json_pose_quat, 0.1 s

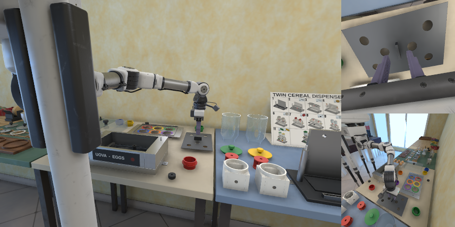R 813 -282 68, 0 1 -100, -100 -4 0, 36. Base. Camera -71 -345 370, 94 23 -23, 24 -97 1
{"arm": {"position": [0.813, -0.282, 0.068], "rotation": [0.003, -0.722, 0.692, 0.001], "gripper": 0.036}, "base": [0.000, 0.000, 0.000]}

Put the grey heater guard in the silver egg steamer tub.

{"arm": {"position": [0.814, -0.281, 0.059], "rotation": [-0.001, -0.722, 0.692, -0.002]}}
